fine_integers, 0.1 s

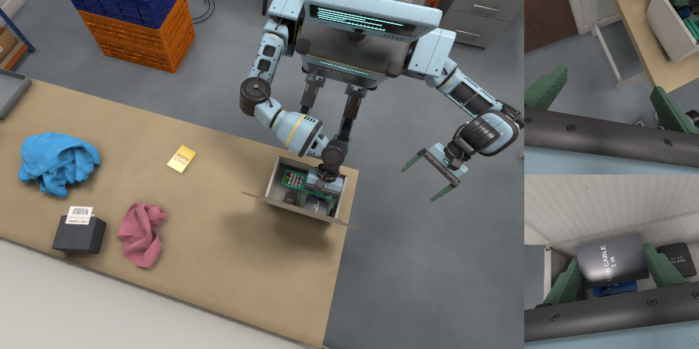R 638 49 834, 59 1 -80, 2 -100 1, 78. L 502 326 951, 46 -32 -83, -57 -82 0, 110. Base. Camera 1007 -27 1848, -38 -12 -92, -32 95 1
63842,4867,83376,-29835,-272,-9824,7798,50154,32600,95095,27180,-8460,8367,11000,0,0,0

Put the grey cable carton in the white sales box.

64159,4903,81479,-29757,-363,-9733,8798,50232,32616,95068,27171,-8458,8365,11000,10,7,1
